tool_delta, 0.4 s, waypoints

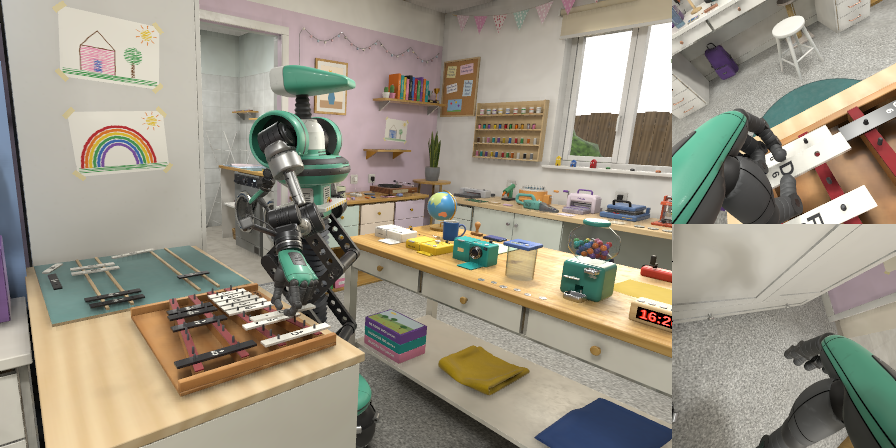R -338 378 1935, 27 96 7, -93 24 27, 96, tips 15 -12 123, 21 106 124, 4 106 125, -13 107 122, -28 104 102. L -100 372 839, -20 97 -14, -60 0 80, 8, tips 18 -30 107, 18 -61 108, 7 -45 63, -10 -43 56, -22 -42 51. Base. Camera 442, 1 20 98, 100 -3 0

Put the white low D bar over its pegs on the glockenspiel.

R500500500t500500500 L497496506501500500492t500491495i502511495m500500500r500500500l500500500 B500500500
